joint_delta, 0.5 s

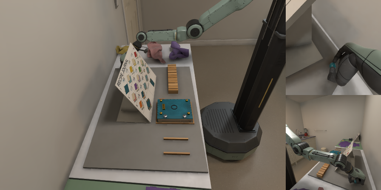R joints 3 46 44 20 -55 -33, 850 38 28, 3 1 -100, 91 41 4, 9, tips 23 35 129, 24 74 132, 8 52 83, -14 49 74. Torso joints 685. Base. Camera 620 1174 817, 10 -74 -67, -100 -5 -8

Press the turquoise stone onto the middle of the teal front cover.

R533381758545366491496t500502499i500497498m500500500r500500500 B500500500
